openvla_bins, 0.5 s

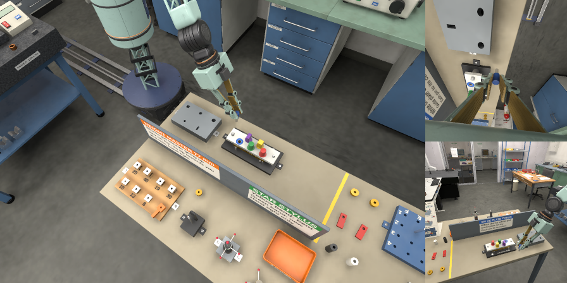R 93 -123 1032, 45 66 61, 57 -73 38, 20. Base. Camera 930, -6 -49 -87

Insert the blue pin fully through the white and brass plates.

128 159 58 128 128 128 16 128 128 128
